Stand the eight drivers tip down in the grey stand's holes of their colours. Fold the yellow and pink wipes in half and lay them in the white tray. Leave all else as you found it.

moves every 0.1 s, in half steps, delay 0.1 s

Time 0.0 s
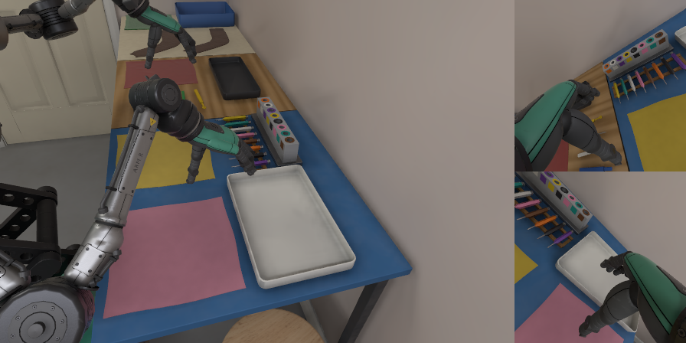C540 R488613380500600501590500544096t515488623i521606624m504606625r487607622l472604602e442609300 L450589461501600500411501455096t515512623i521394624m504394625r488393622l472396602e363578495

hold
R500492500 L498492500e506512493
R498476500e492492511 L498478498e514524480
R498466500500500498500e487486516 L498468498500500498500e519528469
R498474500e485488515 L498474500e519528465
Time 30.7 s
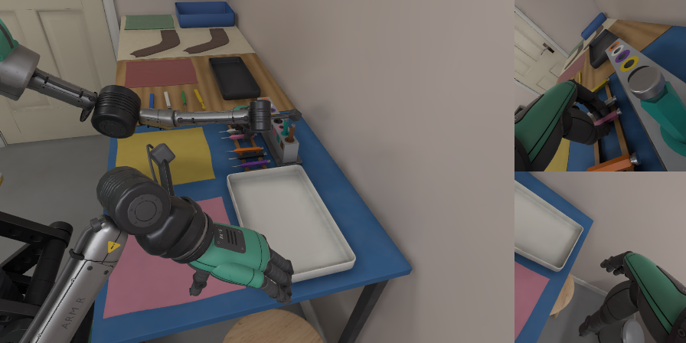C540 R501608314500600501599500517096t515488623i521606624m504606625r487607622l472604602e432607254 L499640456488595528527530408010t515468625i524443626m507442626r490460566l478461560e426604417

L500494500
L500484500t501491498i499504499m500504499r500500497l501500497
L501466498499502493500i499505498r500500497l501500497
L505452496499506479500t501493498i499506498
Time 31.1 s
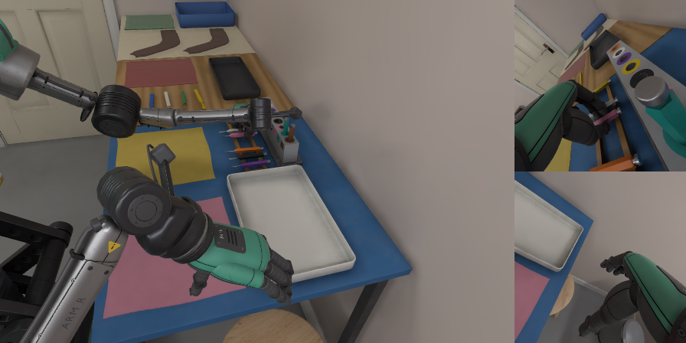C540 R501608314500600501599500517096t515488623i521606624m504606625r487607622l472604602e432607254 L500637455490596527526529408008t515466624i524443626m507442626r490460562l479461556e426604418

L509444491499510466500m499505498r500500497l500499498
L514442487500514457500
L514442485499516450500
L514444485499516445500i499504499m500504498r500499499l500499499e456536520
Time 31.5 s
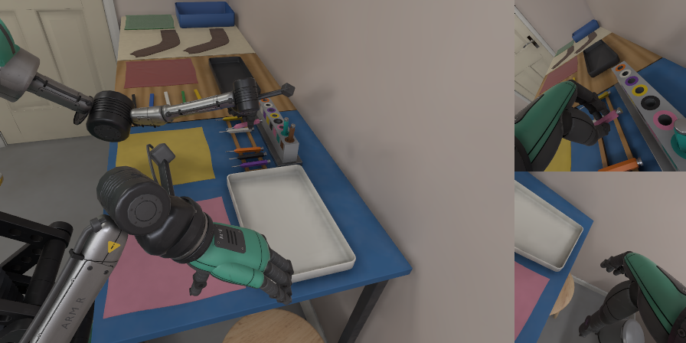C540 R501608314500600501599500517096t515488623i521606624m504606625r487607622l472604602e432607254 L503625453521594526525521405008t515466624i524443626m506443626r490460560l479460554e418611422

L514448485499516445500
L516454486499516445500
L515462488499516445500t500492498r500499499
L515472488499516445500
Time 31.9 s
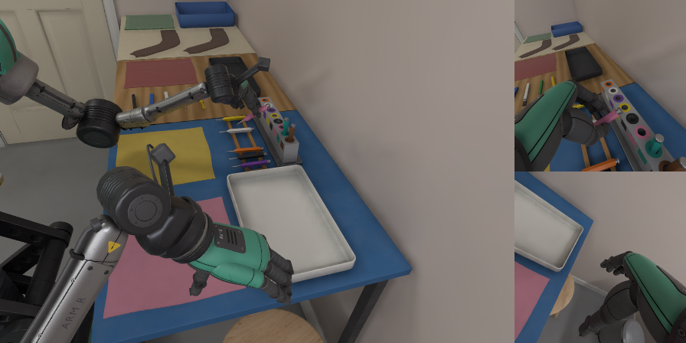C540 R501608314500600501599500517096t515488623i521606624m504606625r487607622l472604602e432607254 L508614450559578521520511403008t515466624i524443626m507443626r490459559l479459553e409618424

L515478488499518445500
L515480488499518445500
L516482490497516445500e445522510
L518484491497516445500e450516510
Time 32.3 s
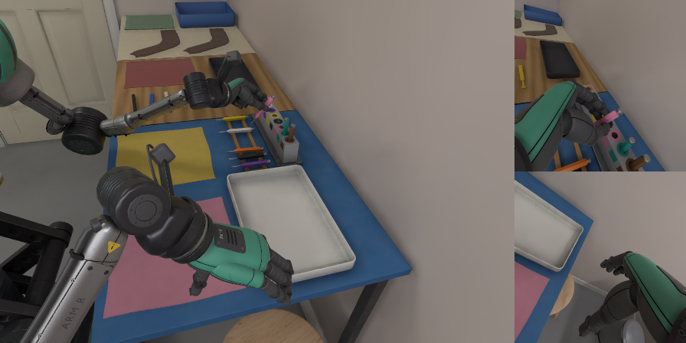C540 R501608314500600501599500517096t515488623i521606624m504606625r487607622l472604602e432607254 L513609447586549511511503401008t514466624i524443626m507443626r490459558l479459553e397624426

L525488495499516445500e461512507
L537496503499516445500
L543504509498516452500
L537508510499512463500
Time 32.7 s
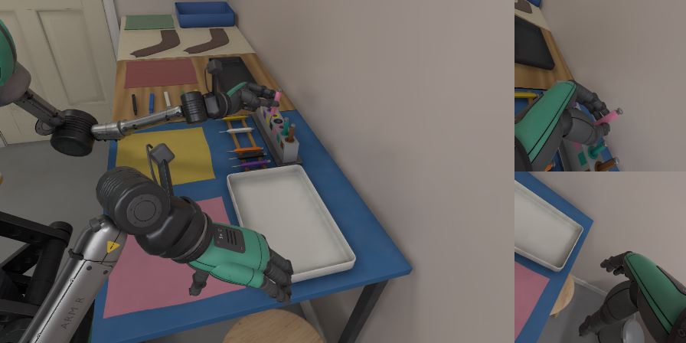C540 R501608314500600501599500517096t515488623i521606624m504606625r487607622l472604602e432607254 L520606447599514500500500400008t514466624i524443626m507443626r490459558l479459553e392626426

L525506508500508478500
hold
L502498501
hold
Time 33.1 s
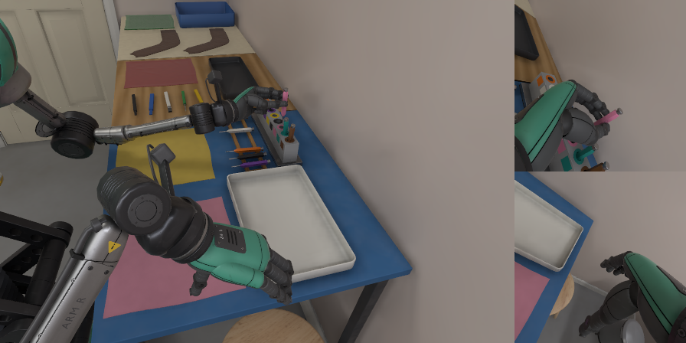C540 R501608314500600501599500517096t515488623i521606624m504606625r487607622l472604602e432607254 L523606448600504496496500400008t514466624i524443626m507443626r490459558l479459553e393626425

hold
L500508500
L499518502497500501500
L496532503496500500500
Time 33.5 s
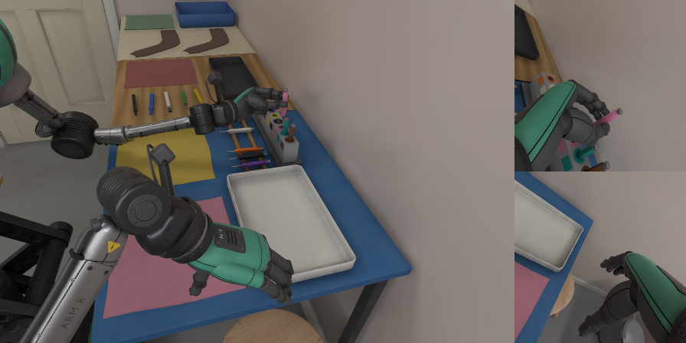C540 R501608314500600501599500517096t515488623i521606624m504606625r487607622l472604602e432607254 L523608448600504496496500400008t514466624i524443626m507443626r490459558l479459553e393626424

L496538503
L497542501498498499500
L498540499
L498538499
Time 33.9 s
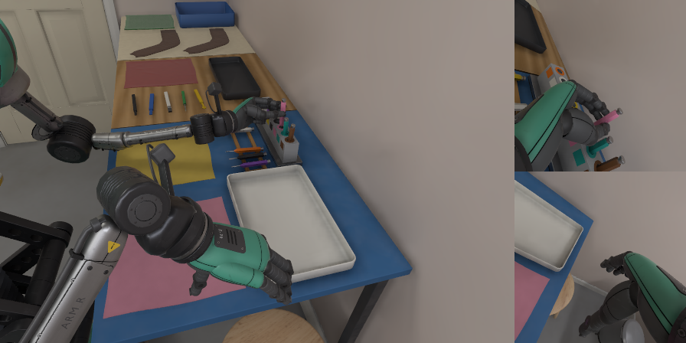C540 R501608314500600501599500517096t515488623i521606624m504606625r487607622l472604602e432607254 L523617448600504497497498400008t514466624i524443626m507443626r490459558l479459553e391628421

L498534499
L499526502
L500516500
L500508500499500502500
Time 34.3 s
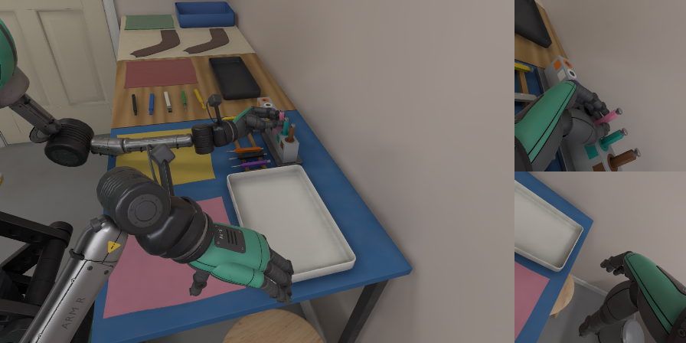C540 R501608314500600501599500517096t515488623i521606624m504606625r487607622l472604602e432607254 L523622448600504497497498400008t514466624i524443626m507442626r490459558l479459553e391628419

hold
hold
Lt501494499i500503499m500503499
Lt500498500i500501500m500501500
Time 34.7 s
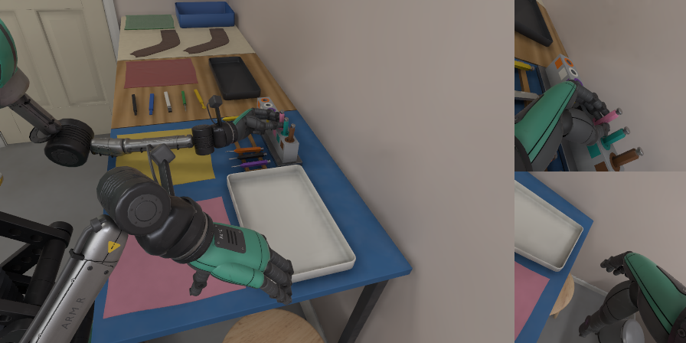C540 R501608314500600501599500517096t515488623i521606624m504606625r487607622l472604602e432607254 L523623448600504497497497400008t514466624i524443626m507442626r490459558l479459553e391628419

Lt500501500i500499500m500499500
Li500498500m500499500
Lt500502500i500498500m500498500
Lt500502500i500497500m500497500
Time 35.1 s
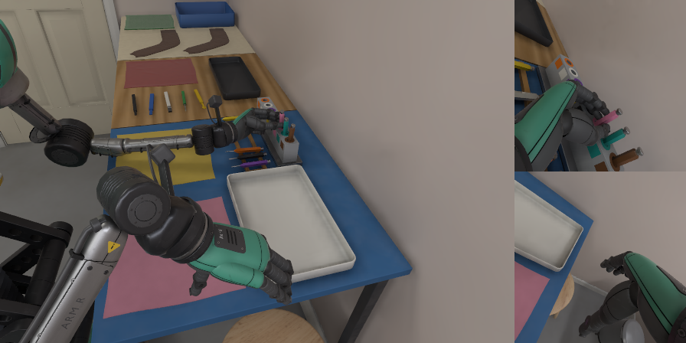C540 R501608314500600501599500517096t515488623i521606624m504606625r487607622l472604602e432607254 L523623448600504497497497400012t514468625i524441626m507441626r490459558l479459553e391628419

Lt500504500i499494500m500494500r500500501l500500501
Lt501503500m500496499r500502503l500501503
Lt501500500i500497499r500502503l500501504
Lt501499500r500502503l500501504
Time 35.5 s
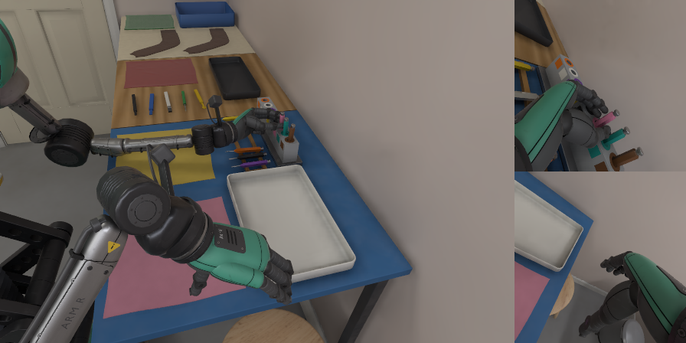C540 R501608314500600501599500517096t515488623i521606624m504606625r487607622l472604602e432607254 L523623448600504497497497400020t514471625i523436626m507436626r490460561l478460556e391628419

L497498501r500500502l501501503
L487490500501498507500m500501500r500500502l501501502
L475482501501496516500r500500502
L469476495501494532500r500500502l500500501
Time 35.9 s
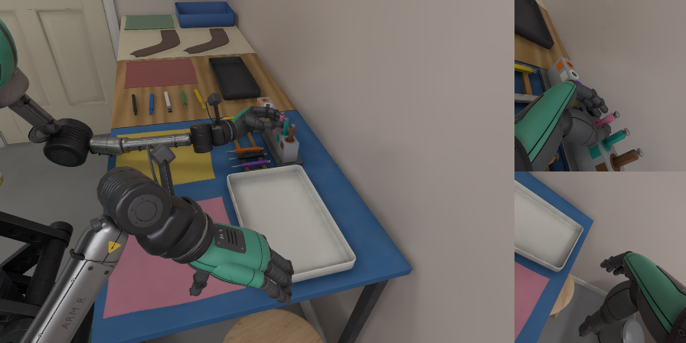C540 R501608314500600501599500517096t515488623i521606624m504606625r487607622l472604602e432607254 L520621448600510498499498400019t515470625i524436625m507436626r490461564l479461559e389629420

L468476488501492546500
L473480477502492553500e520490515
L480484474504492558500r500499501e541484508
L484486474503492560500e558480496
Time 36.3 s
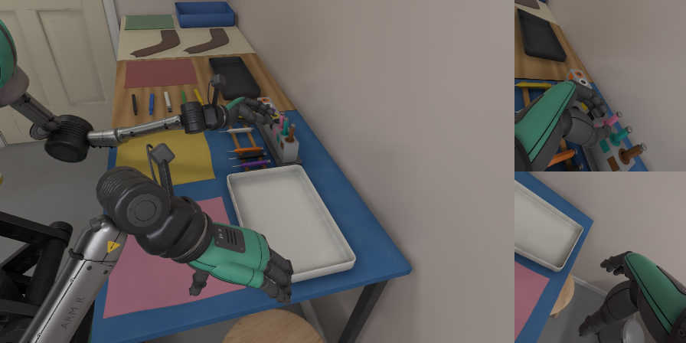C540 R501608314500600501599500517096t515488623i521606624m504606625r487607622l472604602e432607254 L514619445590544505505500400018t515470625i524436625m507437625r490461565l479461559e392627423

L487486473502490562500e570474486
L487492473503490560500
L488498471503490560500e575460494
L488510476503490560500e571452503
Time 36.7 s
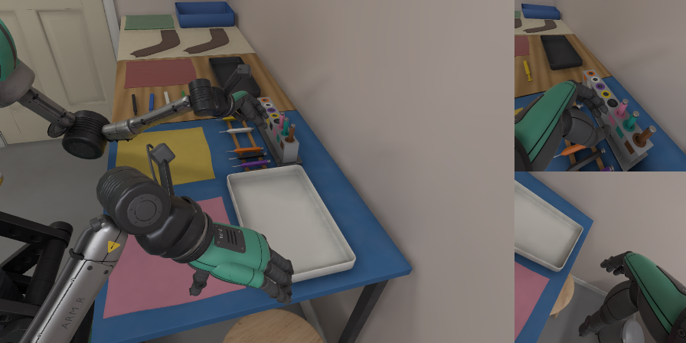C540 R501608314500600501599500517096t515488623i521606624m504606625r487607622l472604602e432607254 L510619439563577511511505401018t515470625i524436625m507437625r491460566l479461559e406621421

L489520478503490560500e568452494
L490530479503490560500
L491534478503490560500
L491532478503490560500e560456454
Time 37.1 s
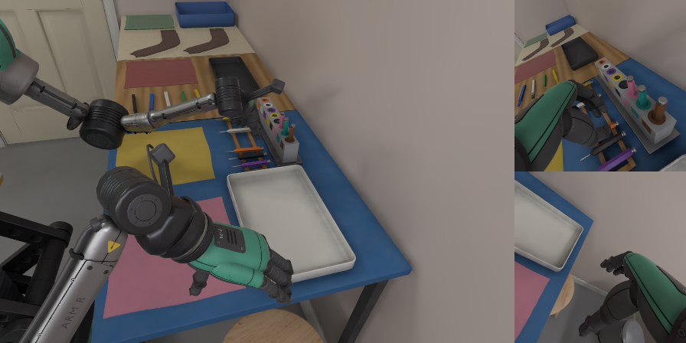C540 R501608314500600500599500517096t515488623i521606624m504606625r487607622l472604602e432607254 L507625435523596516514513402018t515470625i524436625m507437625r491460566l479461559e419611417

L490530479503490555500e553460428
L491526482501492546500e540466426
L494520486501494532500e530468446
L496512494502498519500e516482472
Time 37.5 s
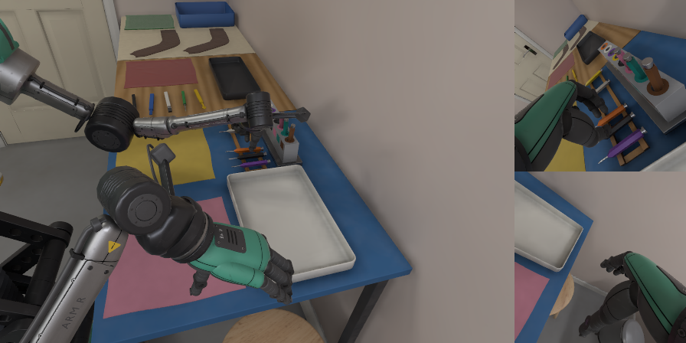C540 R501608314500600501599500517096t515488623i521606624m504606625r487607622l472604602e432607254 L504631431489598517515519403018t515470625i524436625m507437625r491460566l479461559e428604404

L499504497
hold
hold
L502504501502496496500
L504510500501490494500e505490503
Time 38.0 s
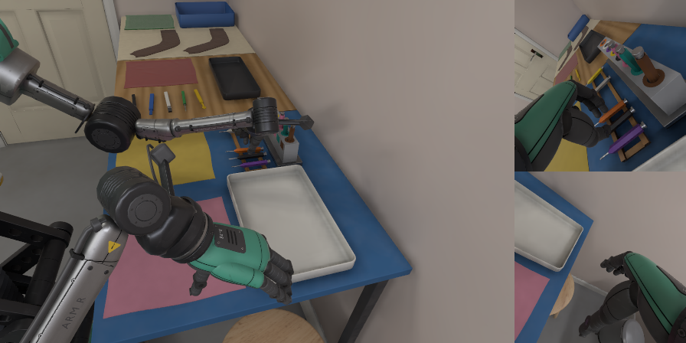C540 R501608314500600501599500517096t515488623i521606624m504606625r487607622l472604602e432607254 L503632431486597518514520403018t515470625i524436625m507437625r491460566l479461559e429603403

L509518500502486492500e511482505
L510524503503484490500e512480506
L508528502502488492500e510484503
L505526503500492496500e506490501
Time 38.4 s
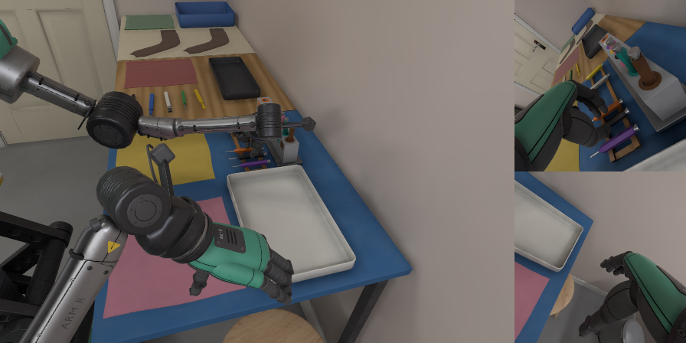C540 R501608314500600501599500517096t515488623i521606624m504606625r487607622l472604602e432607254 L505636431490598518525520405018t515470625i524436625m507437625r491460566l479461559e431599404

L504520502e505494503
L502514501e502496505
hold
hold
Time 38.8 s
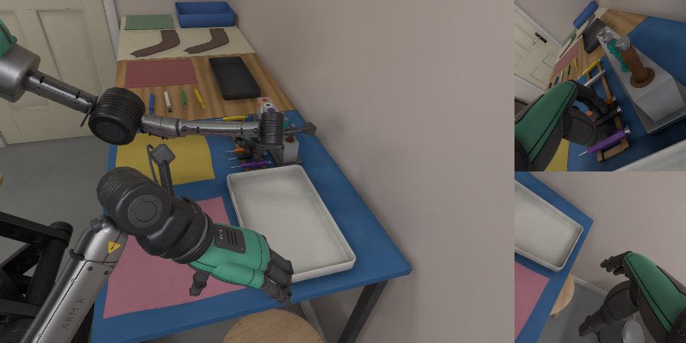C540 R501608314500600501599500517096t515488623i521606624m504606625r487607622l472604602e432607254 L506640431491598518527520406018t515470625i524436625m507437625r491460566l479461559e432598404

hold
Lt500494500i500505500m500506500
hold
Lt500494500i500505500m500506500
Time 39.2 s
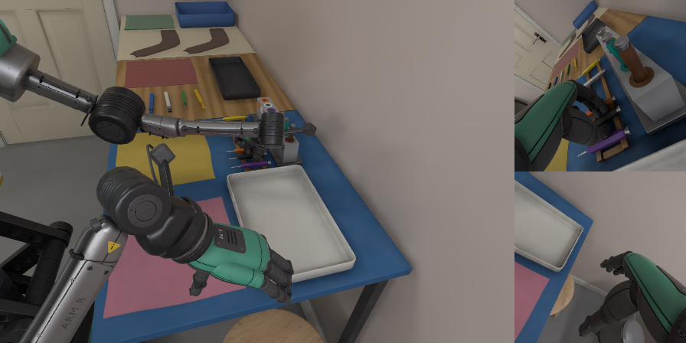C540 R501608314500600501599500517096t515488623i521606624m504606625r487607622l472604602e432607254 L506640431491598518527520406012t515467625i524439625m507440626r491460566l479461559e432598404

Lt500499500i500505500m499501500
Lt501495498i499502499m499503498
Lt501492497i499502498m499504497r500500497l500500498
L500494500i499502499m500504498l501500497
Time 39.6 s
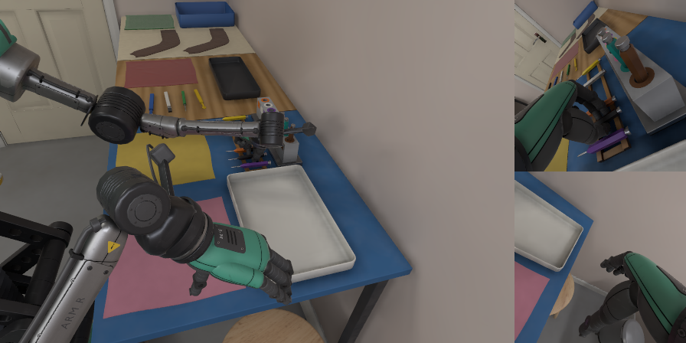C540 R501608314500600501599500517096t515488623i521606624m504606625r487607622l472604602e432607254 L506640431491598518527520406009t515465624i524440625m506441625r491460565l479461559e432598404

L500480500501500498500t500492498i499504499m500505499e501500512
L501462507501502489500r500500497l501499497
L501446516501506476500
L501438525500510460500
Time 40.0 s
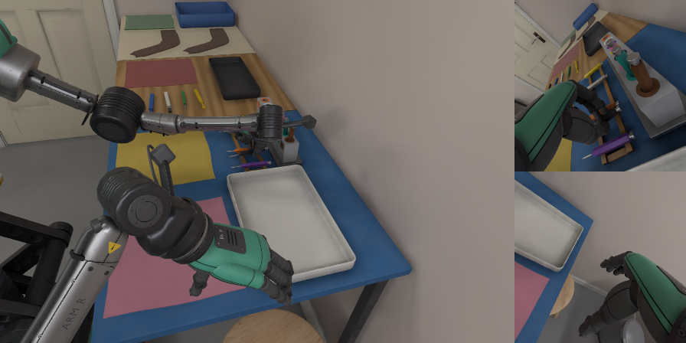C540 R501608314500600501599500517096t515488623i521606624m504606625r487607622l472604602e432607254 L507633433499598519527518405009t515465624i523441625m506442626r491460561l479460555e430601409

L500436531501514446500i500504499r499499498l500500498
L500438536502516440500
L501438537502516440500
L502446535502516440500t500493498r500499499l500499499
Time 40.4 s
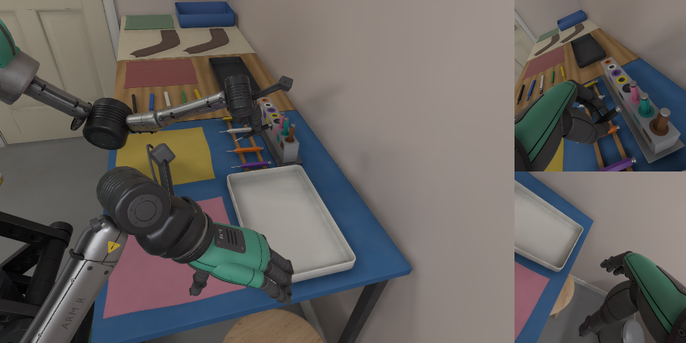C540 R501608314500600501599500517096t515488623i521606624m504606625r487607622l472604602e432607254 L509620440540590517522508403009t515465624i524441625m506442626r490459559l479460554e417613418

L503456533502514438500
L503468533502514438500
L505474534502516440500
L503478533502516440500
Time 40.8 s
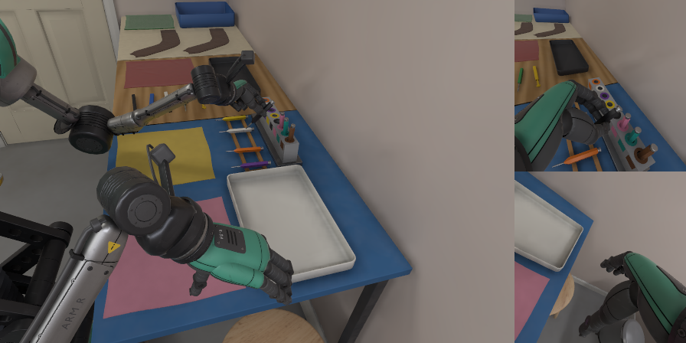C540 R501608314500600501599500517096t515488623i521606624m504606625r487607622l472604602e432607254 L511611447576564511513502401009t515465624i524441625m506442626r490459559l479459553e402622424

L503480533501516437500
L515484532501516437500
L531492532502514438500
L539502525501512446500
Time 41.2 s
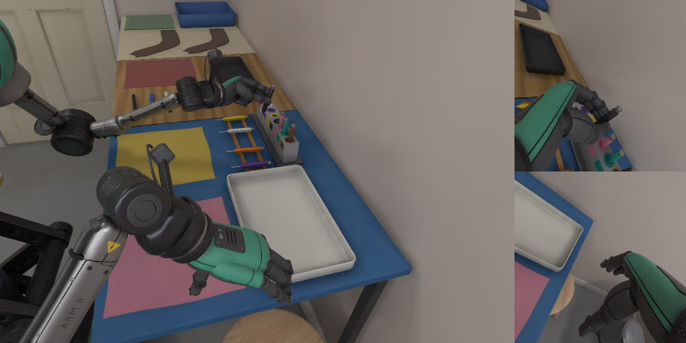C540 R501607314500600501599500517096t515488623i521606624m504606625r487607622l472604602e432607254 L515606454597525502502499400009t515465624i524441625m506442626r490459559l479459553e390626427

L539508516501512458500
L529506508500508473500
hold
hold
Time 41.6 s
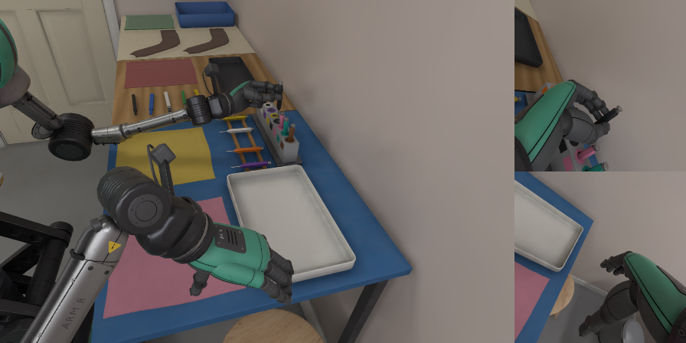C540 R501608314500600501599500517096t515488623i521606624m504606625r487607622l472604602e432607254 L521606456600504496496500400009t515465624i524441625m506442626r490459559l479459553e391627423

L500500500
hold
L500502500503500499500
L500502500
L498508499504500500500
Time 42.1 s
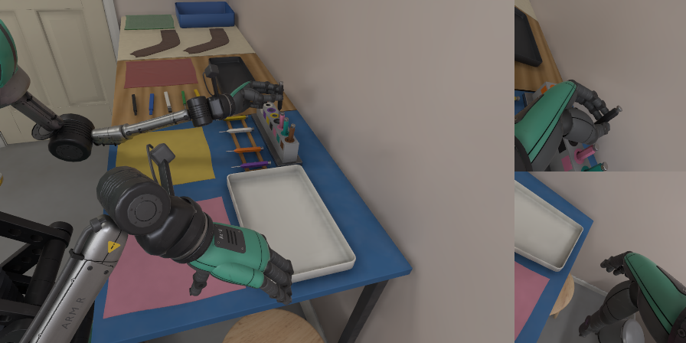C540 R501608314500600501599500517096t515488623i521606624m504606625r487607622l472604602e432607254 L521607456600504496496501400009t515465624i524441625m506442626r490459559l479459553e391627423

L497512501509500500500
L496522500509500500500
L498530499
L498538499e495504488
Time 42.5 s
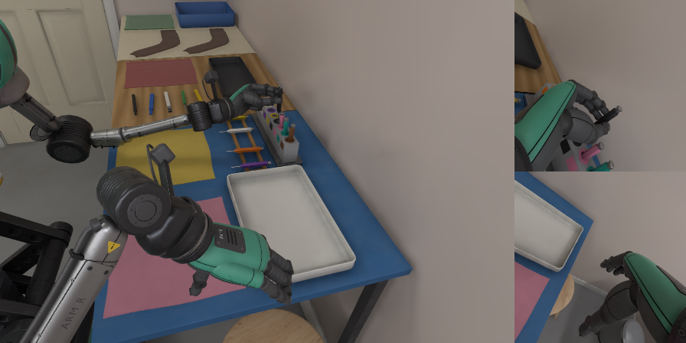C540 R501608314500600501599500517096t515488623i521606624m504606625r487607622l472604602e432607254 L520610456600504497496506400009t515465624i524441625m506442626r490459559l479459553e390628421

L498542499e496504491
L498540499e497504489
L500538500e500504487
L500530500e501502489
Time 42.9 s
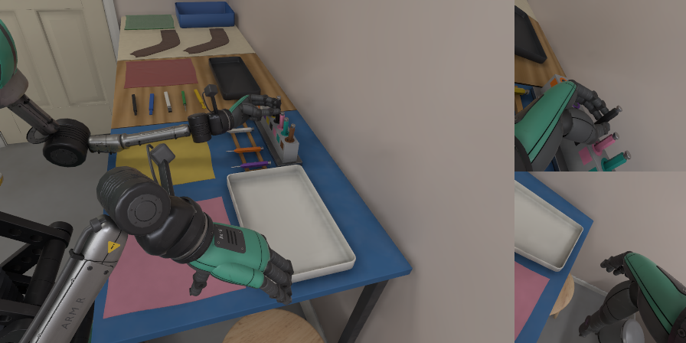C540 R501608314500600501599500517096t515488623i521606624m504606625r487607622l472604602e432607254 L520619455600504497496506400009t515465624i524441625m506442626r490459559l479459553e389629419

L500522500
L498514499
L498506499
Lt500494499m500506497r500499499
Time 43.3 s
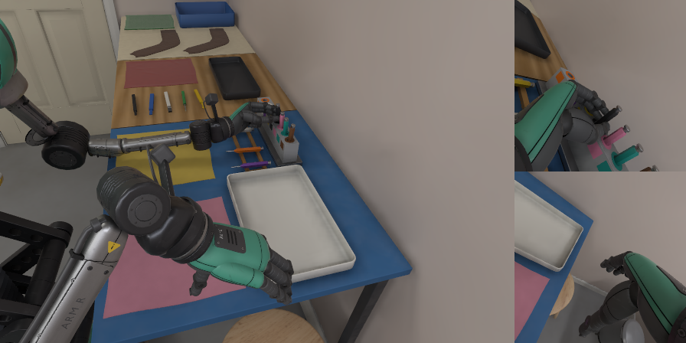C540 R501608314500600501599500517096t515488623i521606624m504606625r487607622l472604602e432607254 L520623455600504497496506400008t515465624i524441625m506441626r490459559l479459553e389629418

hold
hold
Lt500497499i500502500m500503499
Lt500500499i500499500m499500500r500501500
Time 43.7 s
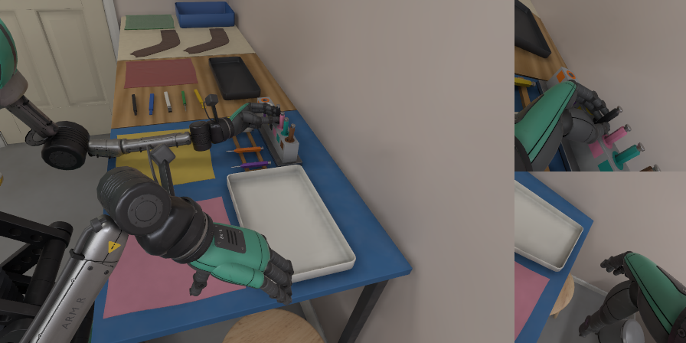C540 R501608314500600501599500517096t515488623i521606624m504606625r487607622l472604602e432607254 L520623455600504497496506400009t515465625i524441625m507442626r490458558l479459553e389629418

Lt500501500m500499500
Lt500501500i500498500m500498500
Lt500502500i500497500m500498500
Lt500503500i500497500m500497500
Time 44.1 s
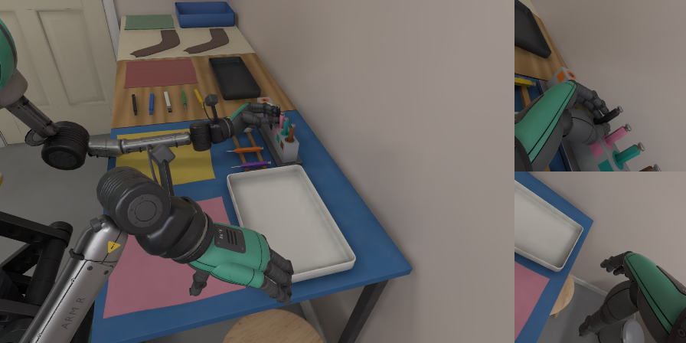C540 R501608314500600501599500517096t515488623i521606624m504606625r487607622l472604602e432607254 L520623455600504497496506400012t515467625i524440626m507440627r490459558l479459553e389629418

Lt500503500i500497500m500495500r500500502l500501501
Lm500497499r500500503l500500503
Lr500500504l500501503
Lm500501499r500500504l500500503
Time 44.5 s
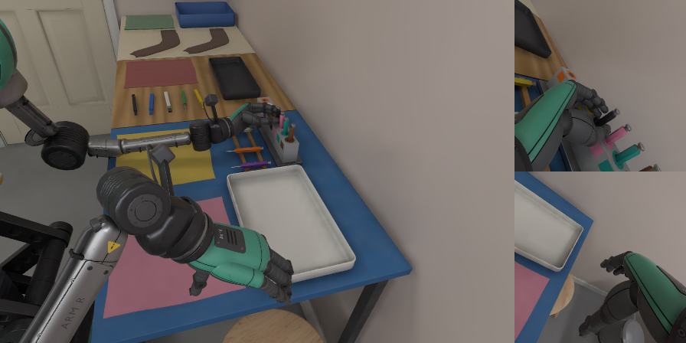C540 R501608314500600501599500517096t515488623i521606624m504606625r487607622l472604602e432607254 L520623455600504497496506400019t514470625i524436626m507435626r490459560l478460555e389629418

L493494501501498503500
L481486502501496512500l500500502
L470478507502492523500r500500502
L460474513503490538500
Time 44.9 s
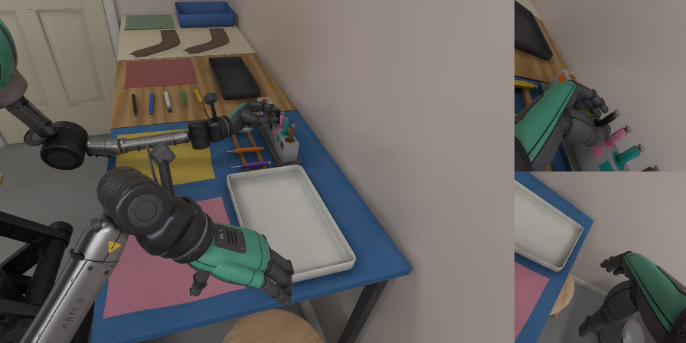C540 R501608314500600501599500517096t515488623i521606624m504606625r487607622l472604602e432607254 L518622456600510499498506400018t514470625i524436626m507436625r490459564l478460557e386629420

L460476517504488549500l500500501e489486553
L463482524502488557500r500501501e508480549
L467486528503486560500e527476539
L471486530503486560500e541474530
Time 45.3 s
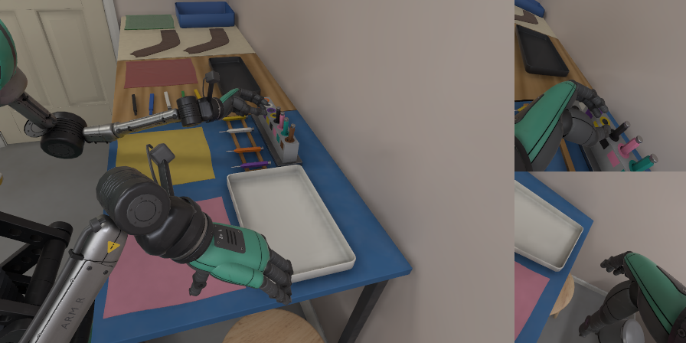C540 R501608314500600501599500517096t515488623i521606624m504606625r487607622l472604602e432607254 L509619460590544508505508400018t514470625i524436626m507436625r490459565l478460559e387626429

L470490532505484561500l501501501
L470494532505484561500
L473504531504484558500
L475516532504484558500
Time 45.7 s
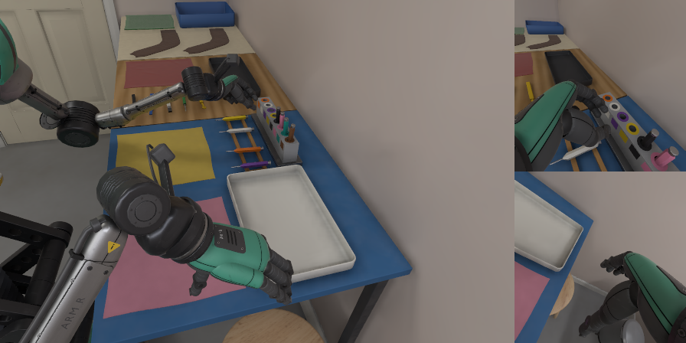C540 R501608314500600501599500517096t515488623i521606624m504606625r487607622l472604602e432607254 L502619467562576518511515402018t514470625i524436626m507436625r490460566l479461559e397620433

L475526532503484560500
L476532530503484560500
L476534530504486558500
L476534530504486558500e546460508
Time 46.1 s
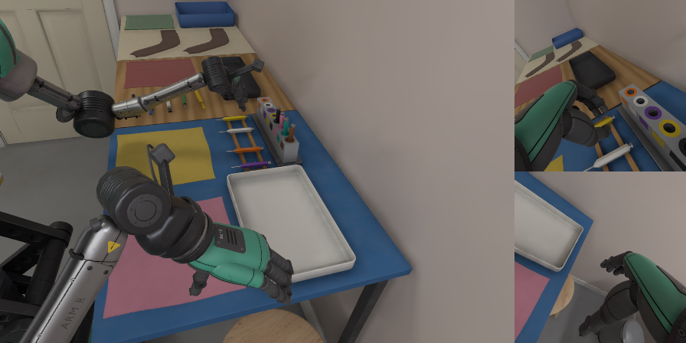C540 R501608314500600501599500517096t515488623i521606624m504606625r487607622l472604602e432607254 L495625474522594525514522403018t514470625i524436626m507436625r490460566l479461560e408613434

L477530527505486552500
L483522520504488540500
L490514511501494525500
L495506504
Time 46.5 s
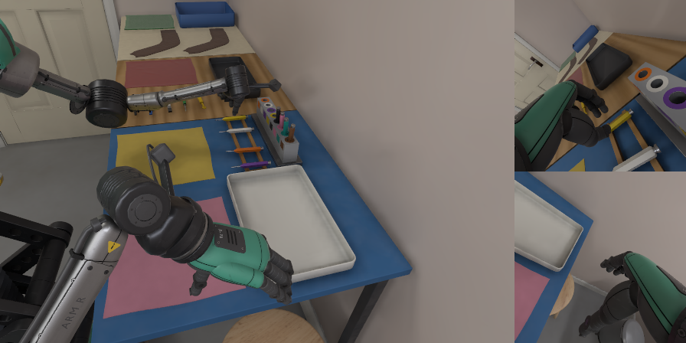C540 R501608314500600501599500517096t515488623i521606624m504606625r487607622l472604602e432607254 L490631479487595527514529405018t514470625i524436626m507436625r490460566l479461560e415607434

L497502501501500503500
hold
hold
hold
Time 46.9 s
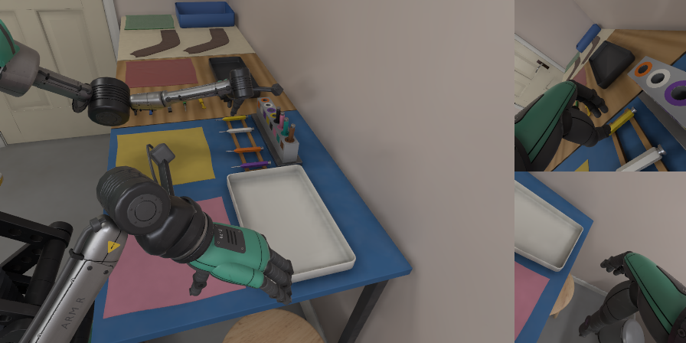C540 R501608314500600501599500517096t515488623i521606624m504606625r487607622l472604602e432607254 L489632479484595528513530405018t514470625i524436626m507436625r490460566l479461560e415607434

hold
L503500499
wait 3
L502504501500496496500
L505510503501490494500
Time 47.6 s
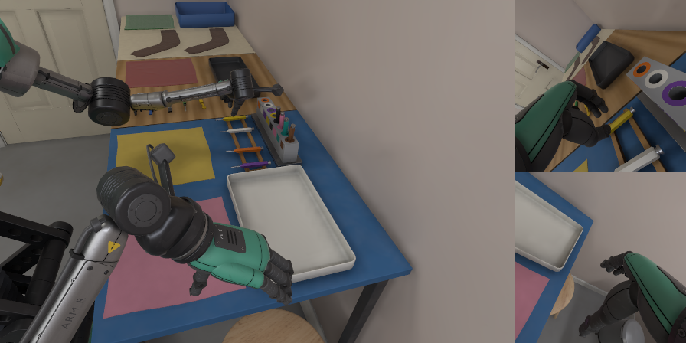C540 R501608314500600501599500517096t515488623i521606624m504606625r487607622l472604602e432607254 L490632479485595528513530405018t514470625i524436626m507436625r490460566l479461560e416606433

L510518503502486492500
L512522504503484490500
L510526503502488492500
L505526503
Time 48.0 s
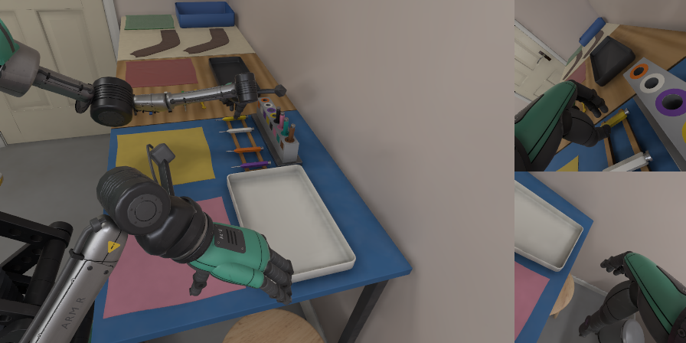C540 R501608314500600501599500517096t515488623i521606624m504606625r487607622l472604602e432607254 L492636480488595527525530408018t514470625i524436626m507436625r490460566l479461560e419605431

L502520501501498498500
L502512501
L500506500
hold
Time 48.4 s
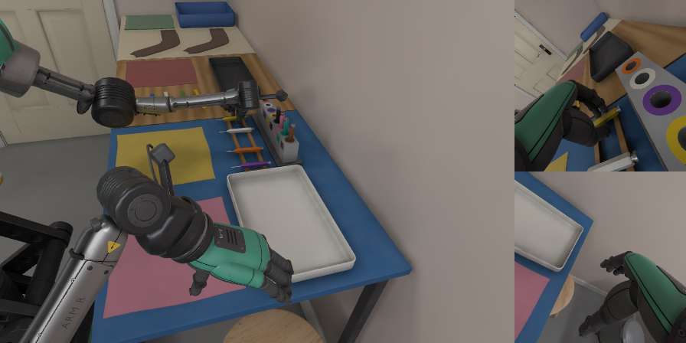C540 R501608314500600501599500517096t515488623i521606624m504606625r487607622l472604602e432607254 L493640480489595528527530408018t514470625i524436626m507436625r490460566l479461560e420605430

hold
Lt501501500
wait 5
Lt500495500i500506500m500505500
hold
Lt500495500i499507500m500506500
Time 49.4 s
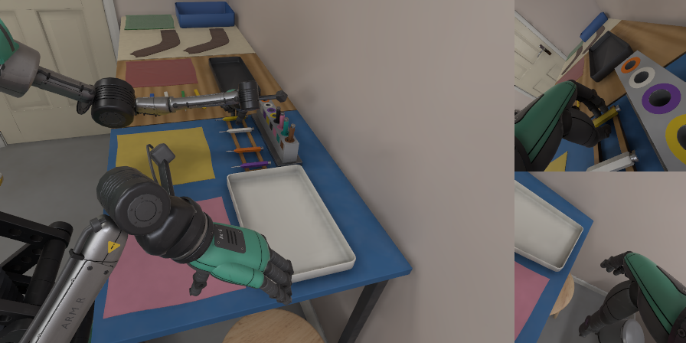C540 R501608314500600501599500517096t515488623i521606624m504606625r487607622l472604602e432607254 L492640480489595528526530408014t515468625i524439626m507439626r490460566l479461560e420605430

Lt500497500i499507500m500506500
Lt500496499i499503499m499502499
Lt501492497i499503498m499502498r500500497l500500498
L500492500
